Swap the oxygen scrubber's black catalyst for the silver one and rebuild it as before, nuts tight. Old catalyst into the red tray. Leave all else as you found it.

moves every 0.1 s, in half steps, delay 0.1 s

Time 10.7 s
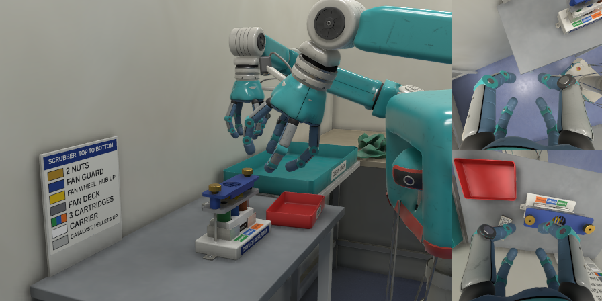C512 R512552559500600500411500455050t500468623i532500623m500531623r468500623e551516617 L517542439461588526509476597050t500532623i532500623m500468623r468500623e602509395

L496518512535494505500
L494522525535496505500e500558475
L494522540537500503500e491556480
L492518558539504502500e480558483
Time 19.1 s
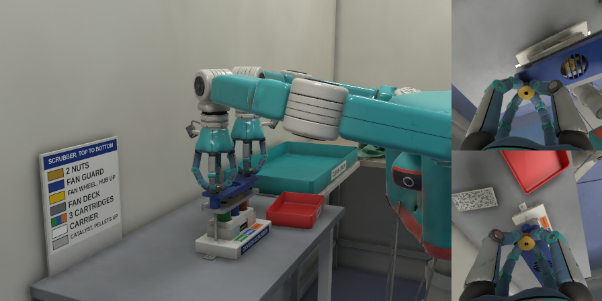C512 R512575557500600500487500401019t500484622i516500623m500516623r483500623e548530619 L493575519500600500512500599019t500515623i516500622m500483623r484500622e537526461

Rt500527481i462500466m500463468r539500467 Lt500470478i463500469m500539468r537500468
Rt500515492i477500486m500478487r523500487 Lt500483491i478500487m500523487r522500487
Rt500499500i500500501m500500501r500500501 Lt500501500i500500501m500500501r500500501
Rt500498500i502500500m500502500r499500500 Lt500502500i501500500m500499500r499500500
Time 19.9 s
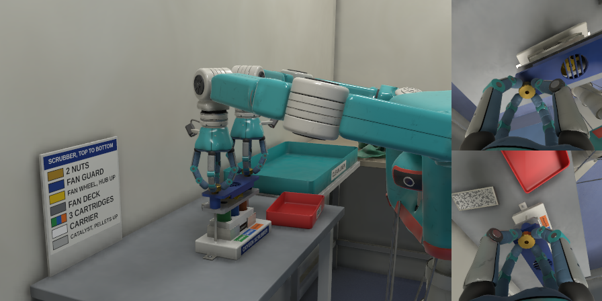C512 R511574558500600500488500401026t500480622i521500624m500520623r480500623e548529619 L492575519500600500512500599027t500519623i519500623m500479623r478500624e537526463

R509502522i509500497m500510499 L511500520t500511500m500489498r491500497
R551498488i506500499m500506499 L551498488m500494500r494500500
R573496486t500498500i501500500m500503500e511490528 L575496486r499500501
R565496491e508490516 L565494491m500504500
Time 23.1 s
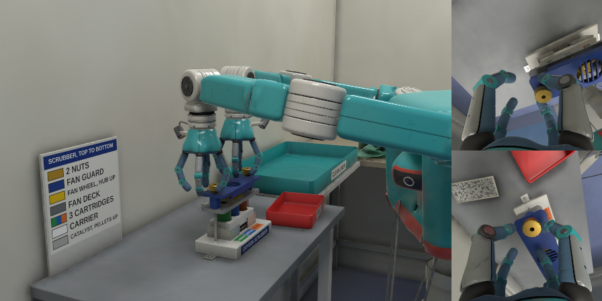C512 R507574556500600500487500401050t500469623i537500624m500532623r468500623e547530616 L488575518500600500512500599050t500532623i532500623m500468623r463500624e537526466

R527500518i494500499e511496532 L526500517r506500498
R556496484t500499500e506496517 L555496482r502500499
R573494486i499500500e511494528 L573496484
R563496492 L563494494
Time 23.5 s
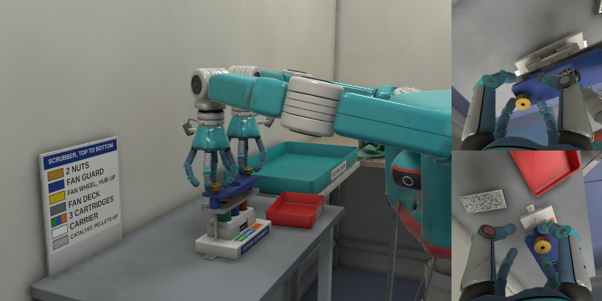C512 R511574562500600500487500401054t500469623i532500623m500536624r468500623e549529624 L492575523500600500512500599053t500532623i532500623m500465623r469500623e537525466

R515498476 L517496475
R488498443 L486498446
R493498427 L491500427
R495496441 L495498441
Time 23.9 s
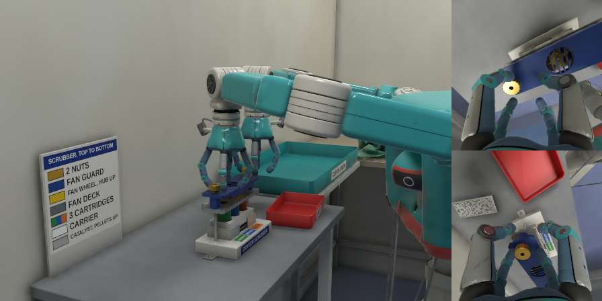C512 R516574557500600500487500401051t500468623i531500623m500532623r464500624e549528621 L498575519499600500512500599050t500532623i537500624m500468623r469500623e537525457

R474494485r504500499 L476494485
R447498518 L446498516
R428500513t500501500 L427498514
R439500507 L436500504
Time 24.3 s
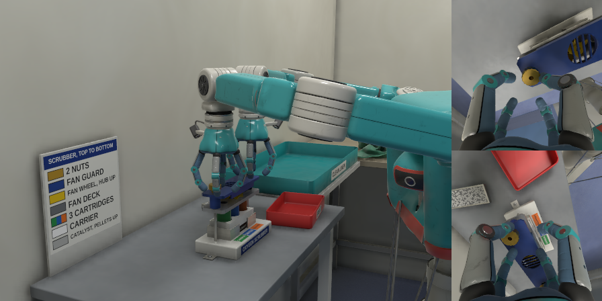C512 R512574552500600500487500401055t500463624i531500623m500532623r468500623e547529614 L494574514500600500513500599053t500535624i532500623m500468623r469500623e537526456

R487498525t500504499 L487500523
R518494555t500501500 L518494555
R513496572e515498565 L514494573
R508498563 L511496564
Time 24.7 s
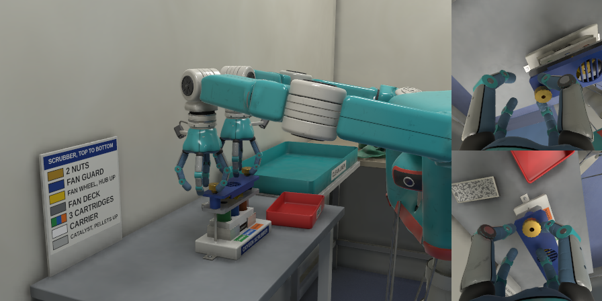C512 R507574556500600500487500401050t500469623i536500624m500532623r469500623e547530616 L488575518500600499512501599050t500532623i532500623m500468623r463500624e537527466

R527500518i494500498 L528500516r507500499
R556496484i498500499 L555498482r502500500
R573494486 L573494486
R563496492 L564494496
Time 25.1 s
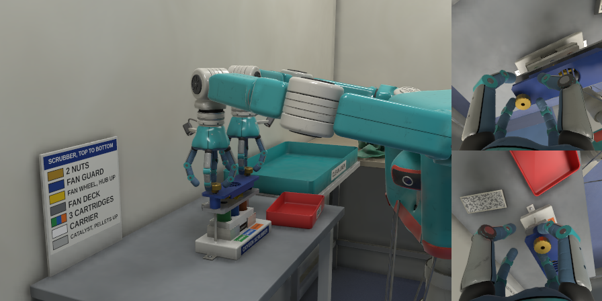C512 R511574562500600500487500401054t500468623i531500623m500536624r469500623e549529624 L492575523500600500512500599053t500532623i532500623m500465623r469500623e537525466

R517498475 L517496475
R488500443 L486500444
R491498427 L488500426
R495494441 L493498439
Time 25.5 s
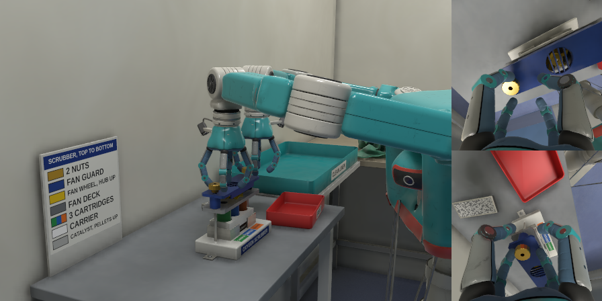C512 R517574557500600500486500401050t500468623i531500623m500532623r464500624e549529621 L498574519499600500512500599050t500532623i537500624m500468623r468500623e537525457

R476494485 L476492485
R448498515r501500500e499494485 L449496517
R428500511 L427498514e495504561
R437500508 L438500504e497500554
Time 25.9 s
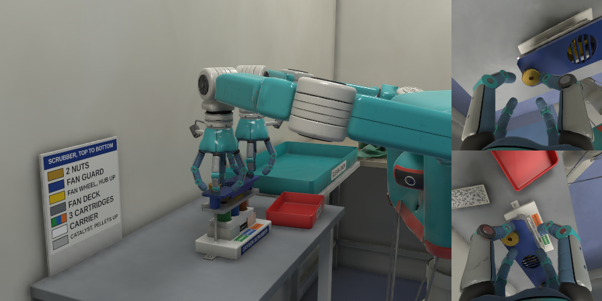C512 R513573552500600500487500401054t500464624i531500623m500532623r468500623e547529614 L494574514500600500513500599053t500535624i532500623m500468623r468500623e537526456

R487496525t500504499 L487496523
R518496555 L519496557
R511496572 L514494573
R508498550 L510496549
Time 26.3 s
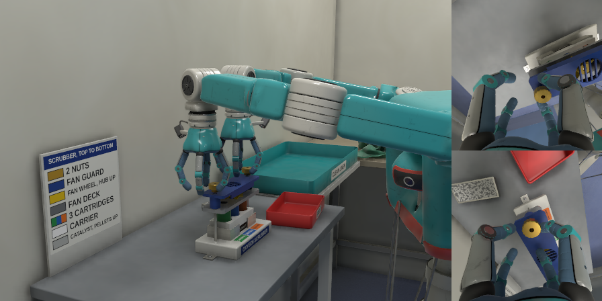C512 R507574556500600500487500401050t500468623i536500624m500532623r468500623e547528616 L488574518500600500512500599050t500532623i532500623m500468623r463500624e537526466

R529498484 L529500484r505500499
R540494449 L538496448r502500500
R525494467 L524496465
L508496497
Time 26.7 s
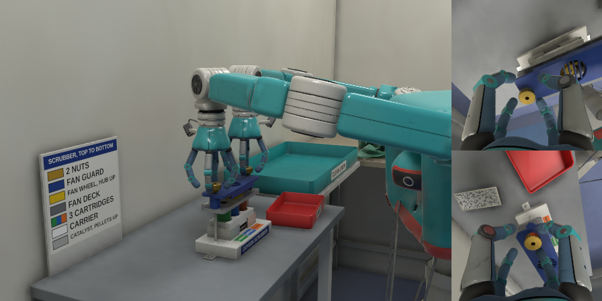C512 R511574557500600500487500401049t500469623i532500623m500532623r468500623e548528619 L492574519500600500512500599050t500532623i532500623m500468623r468500623e537525462

hold
hold
hold
R503498501
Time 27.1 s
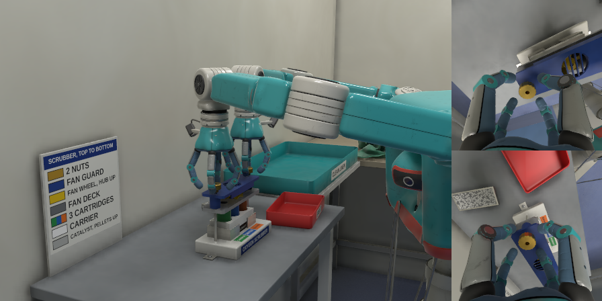C512 R512574557500600500487500401049t500469623i532500623m500532623r468500623e548528619 L493574518500600500512500599050t500532623i532500623m500468623r469500623e537525461

L501500502
R502500499 L501500502
hold
hold
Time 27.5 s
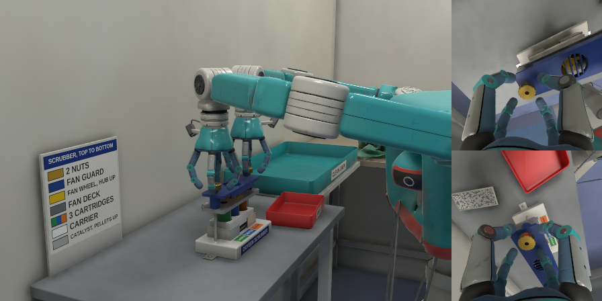C512 R512574557500600500487500401049t500469623i532500623m500532623r468500623e548528619 L493575519500600500512500599050t500532623i532500623m500468623r469500623e537525461

hold
R502496499t500504500i497500500m500496500r504500500 L502496499t500496500i496500500m500504500r504500500
Rt500505500i496500500m500495500r505500500 L502494499i495500500m500505500r505500500
R502494499i496500500 Lt500496500r505500500
R502494499500498500500t500505500i496500500m500495500r505500500 L502494499500498500500t500496500i495500500m500505500r505500500
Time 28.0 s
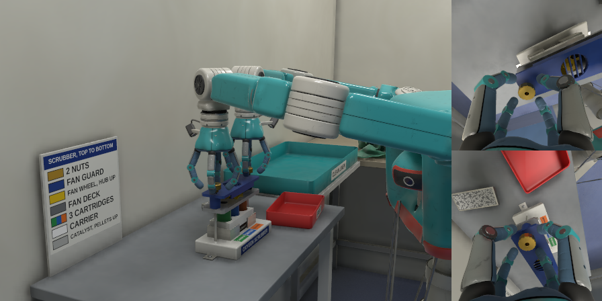C512 R512574557500600500487500401044t500472623i530500623m500529623r471500623e548529619 L493575519500600500512500599045t500529623i529500623m500471623r471500623e537525461

Rt500505500i496500500m500495500r505500500 Lt500496500i495500500m500505500r505500500
Ri496500500r505500500 Lt500496500i495500500m500505500r505500500
Rt500505500i496500500m500495500r505500500 Lt500496500i495500500m500505500r505500500
Rt500505500i496500500m500495500r505500500 Lt500496500i495500500m500505500r505500500
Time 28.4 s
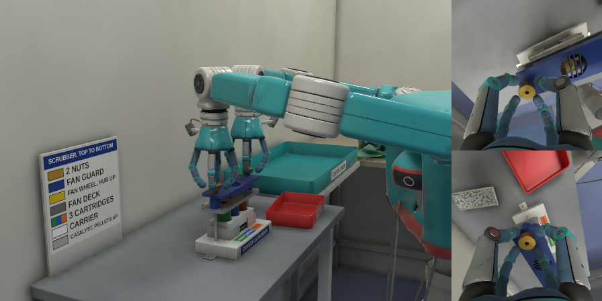C512 R512574557500600500488500401033t500477623i525500623m500524623r476500623e548528619 L493574519500600500511500599035t500524623i524500623m500476623r477500623e537525461

Ri496500500m500495500r505500500 Lt500496500i495500500m500505500r505500500
R503496501500498500500t500505500i496500500m500495500r505500500 L503498501500498500500t500496500i495500500m500505500r506500500
R502496499500484500500t500499500i496500500m500495500r505500500 L502498499500486500500t500496500i495500500m500505500r506500500
R502498499500466500500t500499500i496500501m500500499r503500500 L502498499500466500500t500496500i497500500m500501500r501500499
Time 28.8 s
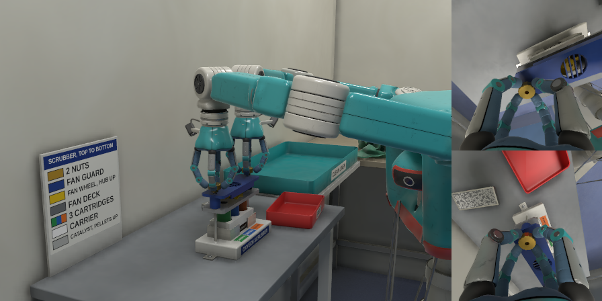C512 R512574557500600500489500401025t500481623i521500623m500520623r481500623e548528619 L493574519500600500510500599025t500520623i519500623m500481623r481500624e537525461

R502498499500438500500t500502499i499500500m500497499r502500499 L502496499500436500500t500499500i498500499m500502499r504500498
R503498501500412500500t500512495i488500494m500486493r514500493 L502496499500410500500t500491496i486500493m500515493r516500492
R503496501500400500500t500520490i476500485m500474485r526500484 L500496500501400502500t500484491i475500485m500526485r527500484
R502496499500396500500t500524485i469500478m500467477r532500477e499502498 L502496499501398502500t500479487i469500479m500531479r533500478
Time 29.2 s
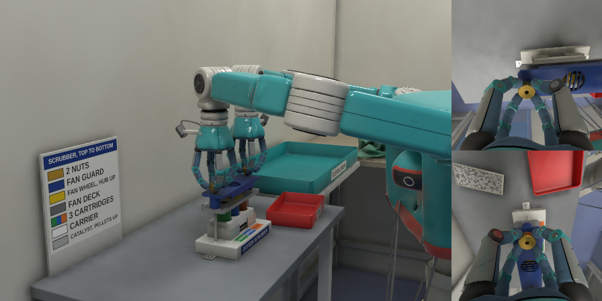C512 R512574557500600500532500405023t500482623i519500623m500518623r483500623e548530619 L493574519500600500467501594022t500518623i518500623m500482623r482500624e537524462

R502496499500396500500t500523486i470500480m500468478 L502496499502396499500t500479487i469500478m500532478r533500477
R503496501500396500500i471500481r530500478 L502496499502396499500
R503494501498398501500r530500479 L503496501500398500500m500531478
R503494501500400500500 L503494501500398500500
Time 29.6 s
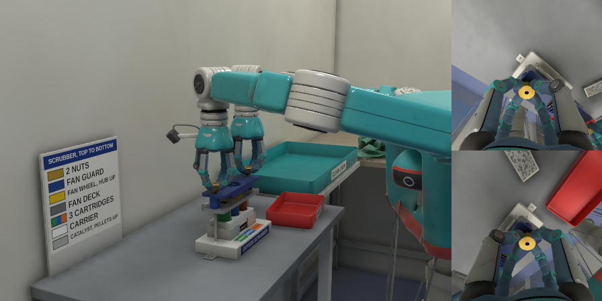C512 R512574557501600500589499454020t500484622i518500622m500517622r484500622e548531618 L493574519500600500411500545019t500516622i516500623m500483623r484500623e537523461

R503492501500416500500e499500498 L503494501500396500500
R502490499500438500500e503494501 L502496499500400500500
R503492501500466500500t500520489i475500485m500472482r527500482 L503492501500416500500
R503496501500488500500t500516491i480500489m500477486r522500487 L502490499500438500500
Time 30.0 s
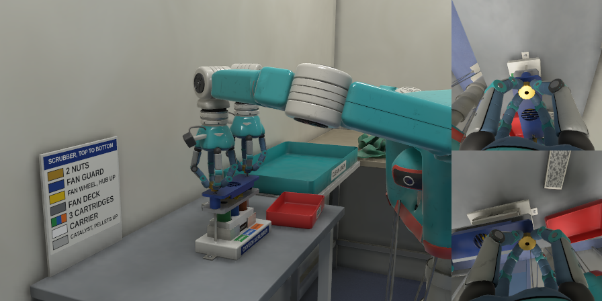C512 R512573557501600500599499514020t500484622i518500622m500517622r484500622e547531618 L493574519500600500404500471019t500516622i516500623m500483623r484500623e538521462

L500490500501466502500t500482489i472500482m500528482r529500481
Rt500518490i477501487m500474484r525501485 Lt500486492i477500487m500523487r524500486
Rt500520488i474501484m500471481r528501482 L502496499500498500500
Rt500522486i472501481m500469478r530501478
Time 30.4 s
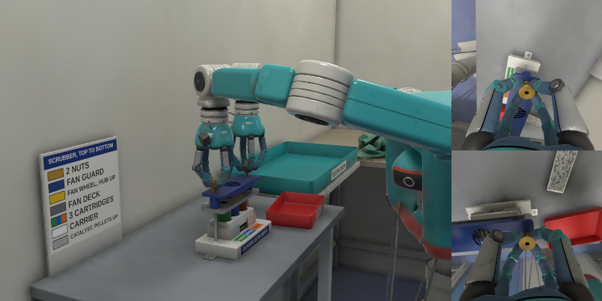C512 R512573557501600500598499520020t500483623i518500622m500517622r484500622e547531618 L493573519500600500417500445020t500516622i516500623m500483623r483500623e538520462

R503494501500504500500i472501482r530501479 L503494501500504500500
R503480501501520502500i472501482r530501479 L503482501500524500500
R499468503501538502500i472501482r530501479 L501472497500544500500
R484470508500548500500t500520488i475501485m500472481r527501482 L495472485500558500500
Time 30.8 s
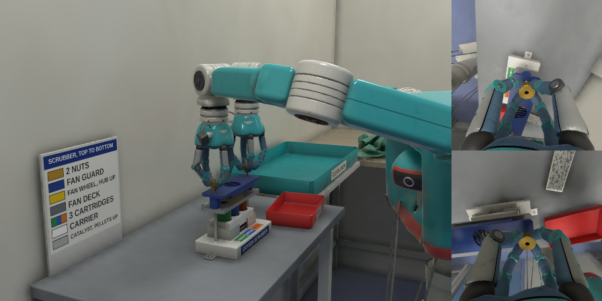C512 R512571557501600500599500514020t500484622i518500622m500517622r484500622e548531618 L493572519500600500413500450020t500517622i517500623m500483623r483500623e538519462

R464482518500552500500t500516491i480501489m500477486r522501487 L486480469500568500500t500484491i476500485m500525485r526500484
R437492531500564500500t500518490i477501487m500474484r525501485 L474488447500584500500t500482489i473500482m500527482r529500481
R417498542500576500500t500520488i474501485m500471481r528501482 L469498432499598503500t500480488i470500480m500530480r531500479
R423512540500578500500t500522486i472501482m500468478r530501479 L471514436499602503500t500479487i469500478m500531478r532500477
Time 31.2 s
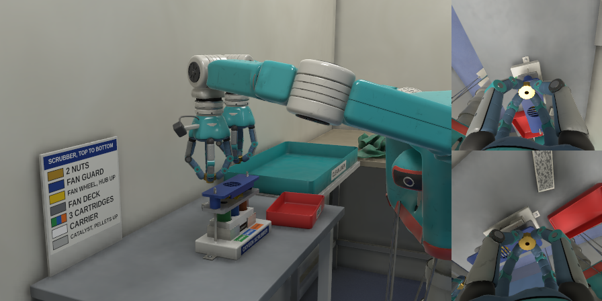C512 R503568561500600500596499473020t500483622i518500622m500517622r484500622e548529617 L490568512500600500400500500020t500516622i517500623m500483623r483500623e538519459

R439532533501576502500i472501482r530501479e493508479 L476534447500600500500
R465566520501570502500i472501482r530501479 L486566469500594500500
R485592507500566500500i472501482r530501479 L496594487498588501500
R498612501500564500500 L499610498498580501500
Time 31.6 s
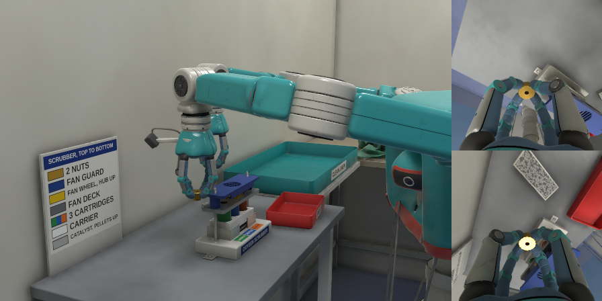C512 R490576569500600500566500425020t500484622i518500622m500517622r484500622e546532613 L484576501500600500425500567019t500516622i516500622m500483623r484500623e537526452

R500614500501558502500 L501610502500570500500
R502606499501538502500 L503602501500546500500
R504588499500516500500i472501482r530501479 L503584501501520502500
R504562501i472501482r530501479 L502560499
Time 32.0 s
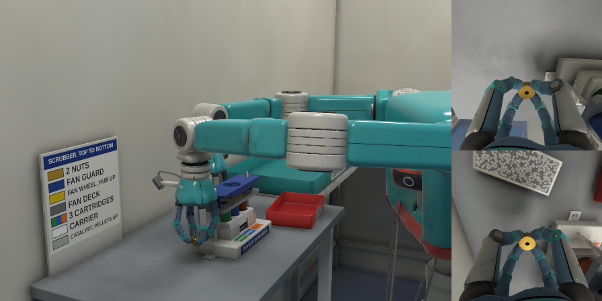C512 R489600569500600500532500405020t500484622i518500622m500517622r484500622e546545614 L484600501500600500466500594019t500516622i516500622m500483623r484500623e536539451

R503536501i472501482r530501479 L502536499
R502514499i472501482r530501479 L502516499
R502504499i472501482r530501479
Rt500522486i472502482m500468477r530501479
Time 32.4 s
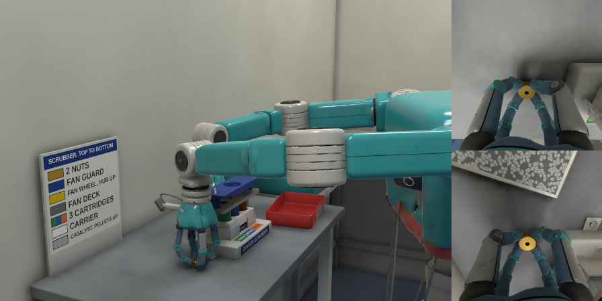C512 R489610569500600500530500405020t500484622i518500622m500517622r484500622e546551614 L484610501500600500468500595019t500516622i516500622m500483623r484500623e536544451

R502502499500500500500i472502482r529502479
Ri472502482r529502479
Rt500517490i478501488m500475484r523501486 Lt500484491i476500485m500525485r525500485
Rt500506497i492501497m500490496r509501496 Lt500494497i491500496m500509496r509500496
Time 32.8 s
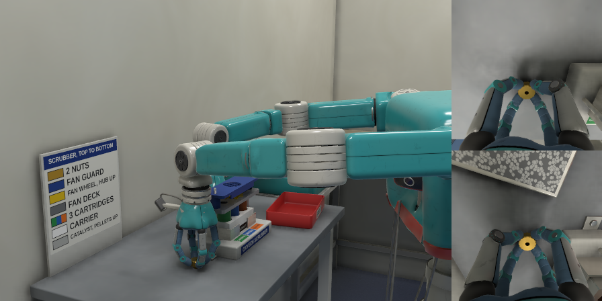C512 R489610568500600500530500405020t500484622i518500622m500517622r485500622e546551613 L484610501500600500468500595019t500516622i516500622m500483623r484500623e536544451

Rt500499500i501500500m500501500r499500500 Lt500501500i501500500m500499500r499500500
Rt500498500i502500500m500502500r498500500 Lt500502500i502500500m500498500r498500500
Rt500497500i503500500m500503500r497500500 Lt500503500i503500500m500497500r497500500
Rt500496500i504500500m500503500r497500500 Lt500504500i503500500m500496500r497500500
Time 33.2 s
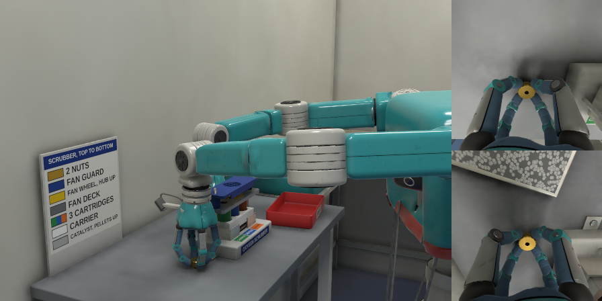C512 R489610568500600500530500405024t500482623i520500622m500519623r482500623e546551614 L484610501500600500468500595024t500518623i518500623m500481623r481500624e536544451

Rt500488500i513500500m500513500r486500500 Lt500513500i513500500m500487500r487500499
Rt500480500i520500500m500520500r479500500 Lt500520501i520500500m500480500r480500500
R500492500t500482500m500519500r480500500 Lt500526500i526500500m500475500r474500500
R501476502t500488500i512500500e498482501 Lt500527500i528500500m500472500r472500500
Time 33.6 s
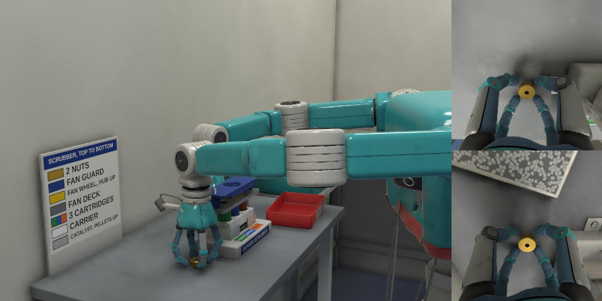C512 R490611569500600500530500405045t500470623i530500623m500529623r472500623e546551614 L484610501500600500468500595045t500530623i528500623m500471623r472500623e536544451

R502456499r493500500 Lt500520500i522500500m500478500r478500500
R503428501 Lt500511500
R503402501 L503494501
R503386501 L503476501
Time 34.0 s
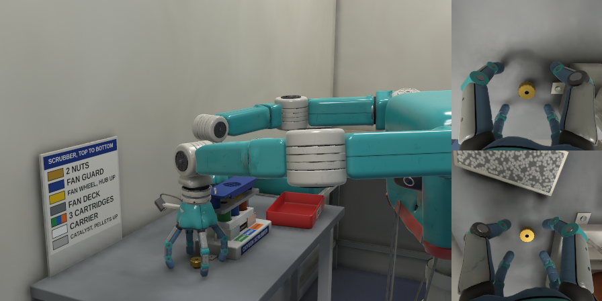C512 R489602569500600500530500405069t500459623i541500623m500541623r459500623e546546614 L484610501500600500468500595099t500557623i555500624m500444624r445500624e536544451

R504380501500498500500 L502450499
R514384510500490500500e507438508 L502416499
R530400520500476500500e513444527 L504390501
R555428539500456500500 L504372501
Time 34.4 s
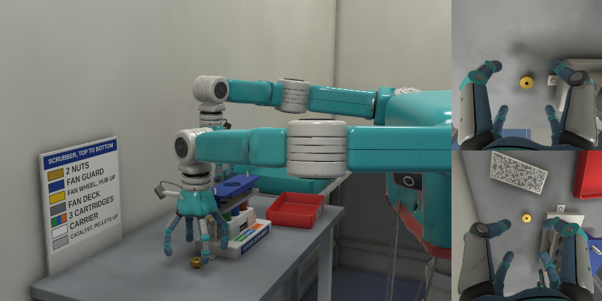C512 R490578569500600500533500406069t500459623i541500623m500541623r458500623e546533615 L484601501500600500468500595102t500557623i557500623m500442624r443500624e536539450

R579458554500438500500 L505372503
R591480567500426500500 L511390520
R596492569502420499500 L524416541
R593498566502422499500 L538450572
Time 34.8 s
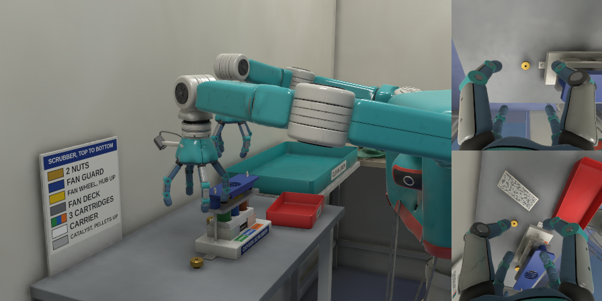C512 R505567580500600499569500428069t500459623i541500623m500541623r458500623e553529633 L485575502500600500468500595102t500557623i557500623m500442624r442500624e537526452

R585498559499430498500 L551478599
R563498545499446498500e542502556 L558496613
R544498530499464498500e531496536 L558500612
R523498513502482499500 L549508591500500500500e505494566
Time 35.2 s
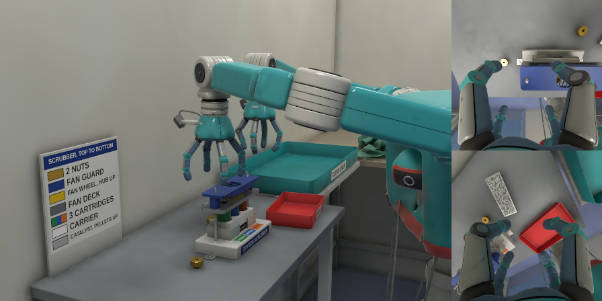C512 R522567593500600500596500471069t500459623i541500623m500541623r458500623e563530650 L495569522500600500468500595102t500557623i557500623m500442624r442500624e538522464

L535522567
L518542536
L508560512
L503564501
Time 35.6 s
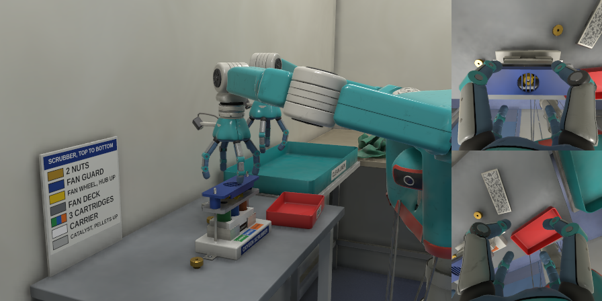C512 R525567594500600500598500479069t500459623i541500623m500541623r458500623e565529652 L502574537500600500468500595102t500557623i557500623m500442624r442500624e538523474

L502562499
L502554499
L501544497
L502526499
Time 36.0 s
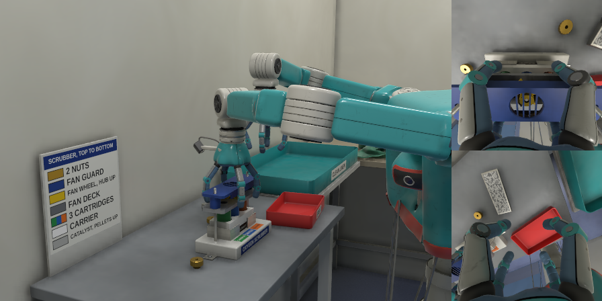C512 R525567594500600500598500478069t500459623i541500623m500541623r458500623e565529652 L502588537500600500468500595102t500557623i557500623m500442624r442500624e537530474

hold
hold
hold
hold
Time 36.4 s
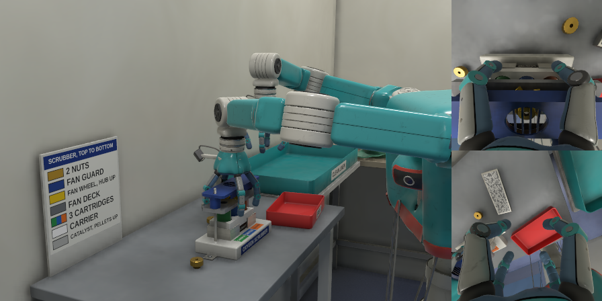C512 R525567594500600500598500478069t500459623i541500623m500541623r458500623e565529652 L502591537500600500468500595102t500557623i557500623m500442624r442500624e536532474

hold
L499498498
hold
hold
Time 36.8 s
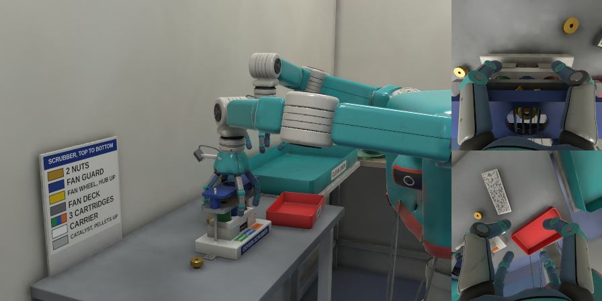C512 R525567594500600500598500478069t500459623i541500623m500541623r458500623e565529652 L502591537500600500468500595102t500557623i557500623m500442624r442500624e536532473

hold
Rt500498501i503500501m500502501r497500501
Rt500490502i516500502m500510502r486500501
Rt500480502i532500499m500520502r468500499
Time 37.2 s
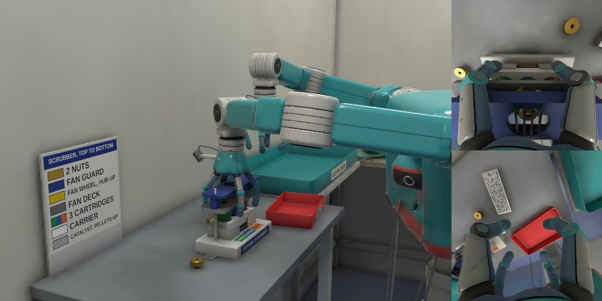C512 R525567594500600500598500478071t500458623i543500623m500542623r457500623e565529652 L502592537500600500468500595102t500557623i557500623m500442624r442500624e536532473

Rt500474500i547500488m500527500r452500488
Rt500480499i536500488m500523498r463500488
Rt500487498i525500486r475500487
Ri512500491
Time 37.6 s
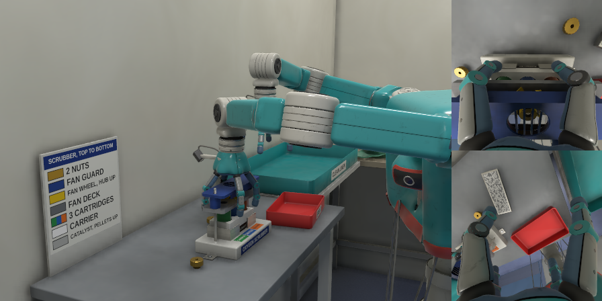C512 R525567594500600500598500478124t500431624i587500615m500569624r413500616e565529652 L502592537500600500468500595102t500557623i557500623m500442624r442500624e536532473

Rr493500494
hold
Rt500510500m500491500 Lt500494500i496500500m500504500r504500500
Rt500512500m500488500 L503496501
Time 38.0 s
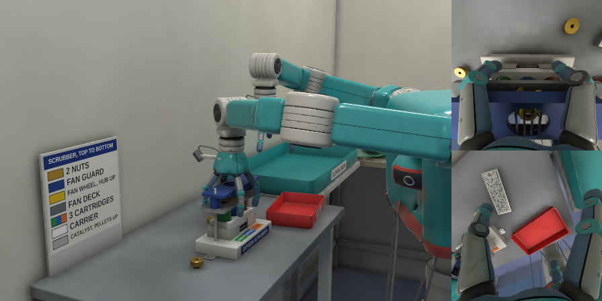C512 R525567594500600500598500478126t500428623i596500609m500572623r405500609e565529652 L502592537500600500468500595102t500557623i557500623m500442624r442500624e536532473

Rt500511500m500488500 Li496500500
Rt500508499m500489499 L503496501500502500500i495500500m500504500r504500500
Rt500506500m500489500 L501496502m500504500r504500500
Rt500506500m500488500 Li495500500m500504500
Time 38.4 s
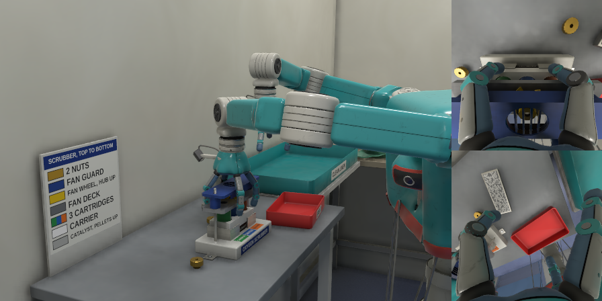C512 R525567594500600500598500478102t500442623i596500609m500557623r404500608e565529652 L502591537500600500469500595091t500552623i552500623m500447623r447500624e536532474

Rt500506500m500488500 Lt500498500i495500500m500504500r504500500
Rt500507500m500490500 Lt500497500i495500500m500504500r504500500
Rt500507500m500495500 Lt500497500i495500500m500504500r504500500
Rt500508500m500496500 Lt500497500i495500500m500505500r504500500
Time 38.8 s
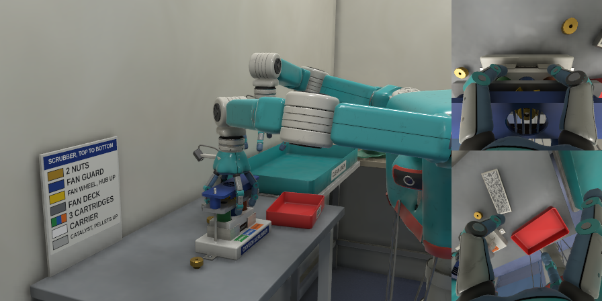C512 R525567594500600500598500478082t500449623i596500609m500544623r404500608e565529652 L502591538500600500469500595085t500550623i547500623m500451623r451500624e536532474

Rt500508500 Lt500497500i495500500r504500500
Rt500499500m500493499r501500501 Lt500497500i495500500m500505500r505500500
Rt500501500m500499500r500500501 Lt500497500i495500500m500505500r505500500
Rt500504499m500494499 Lt500496500i495500500m500500499r505500500
